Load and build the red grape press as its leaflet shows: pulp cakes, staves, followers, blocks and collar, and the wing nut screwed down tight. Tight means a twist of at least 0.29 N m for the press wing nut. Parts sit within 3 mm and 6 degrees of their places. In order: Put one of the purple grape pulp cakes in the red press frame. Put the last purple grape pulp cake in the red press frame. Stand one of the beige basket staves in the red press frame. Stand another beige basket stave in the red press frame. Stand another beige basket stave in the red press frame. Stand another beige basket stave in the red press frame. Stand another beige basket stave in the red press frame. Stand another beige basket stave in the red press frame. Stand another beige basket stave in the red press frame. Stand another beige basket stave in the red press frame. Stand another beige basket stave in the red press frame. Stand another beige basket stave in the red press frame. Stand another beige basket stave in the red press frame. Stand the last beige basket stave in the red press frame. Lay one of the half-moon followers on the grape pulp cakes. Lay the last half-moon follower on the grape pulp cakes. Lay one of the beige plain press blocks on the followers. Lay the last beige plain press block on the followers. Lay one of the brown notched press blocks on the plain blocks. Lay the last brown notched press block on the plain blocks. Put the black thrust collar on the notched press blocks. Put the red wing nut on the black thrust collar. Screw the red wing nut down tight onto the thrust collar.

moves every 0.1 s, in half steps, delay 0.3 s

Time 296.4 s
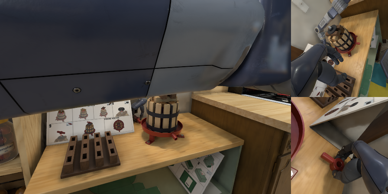C514 R489586467500600500409500458026t515524624i524566626m506565625r490540562l479540556e572518436 L497509350500600500462500408032t515476624i524430625m506430625r490460566l479461559e468497263

R526398471r500501497l500501498e552468525
R527398467e546464522
R527396467e538460518
R527398467r500501499l500501498e534460513
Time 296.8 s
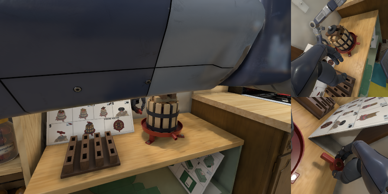C514 R493567464500600500409500459026t515524624i524565625m506565625r490540559l479540554e585512443 L497509349500600500462500408032t515476624i524430625m506430625r490460566l479461559e468497263

R529398469e530456511
R529398466499502498500e526452510
R532400463r499501499e526454507
R537406457e529460504
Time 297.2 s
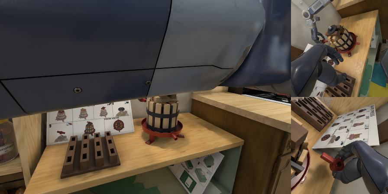C514 R499545457500600501409500459026t515524624i524565625m506565625r490541557l478541552e594503446 L497509349500600500462500408032t515476624i524430625m506430625r490460566l479461559e468497263

R545414450e538464502
R554428440e547472500
R561444432498502501500e557480497
R564462427e560488494
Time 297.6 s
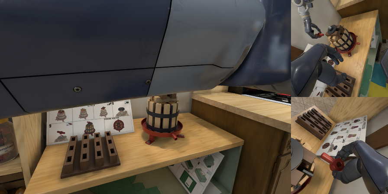C514 R506524449500600500408500460026t515524624i524565625m506565625r490542556l478542551e602494447 L497509349500600500462500408032t515476624i524430625m506430625r490460566l479461559e468497262

R564480427499502498500e553494492
R551492440e543500493
R537500457e529506494
R518502478e516506497
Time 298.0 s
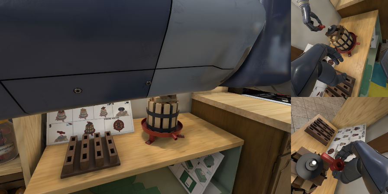C514 R519514434500600500408500461026t515524624i524565625m506565625r489542556l478542551e616491446 L497509349500600500462500408032t515476624i524430625m506430625r490460566l479461559e468497263

R506500492e507502499
hold
R502496499500500500500
hold
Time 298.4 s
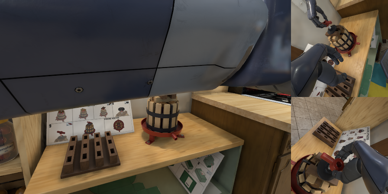C514 R526515427500600500408500462026t515524624i524565625m506565625r489542556l478542551e620491445 L497509349500600500462500408032t515476624i524430625m506430625r490460566l479461559e468497263

R499502498499500498500
R497506500497500497500
R499508498497500497500
R500506497
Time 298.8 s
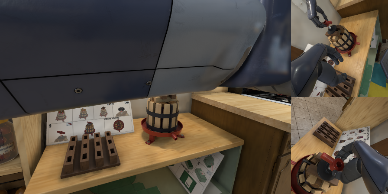C514 R526515427501600500408500462026t515524624i524565625m506565625r489542556l478542551e620491445 L497509349500600500462500408032t515476624i524430625m506430625r490460566l479461559e468497263

R503506497
R503504497
R502504499
hold
